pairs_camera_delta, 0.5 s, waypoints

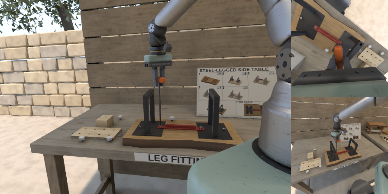R 58 -58 783, 5 97 22, -89 14 -42, 19. Camera 355, -4 -97 -22

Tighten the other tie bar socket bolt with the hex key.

position x=+1 y=+1 z=+1 rotation rx=+2.0 ry=+42.8 rz=+9.8 grip=-9
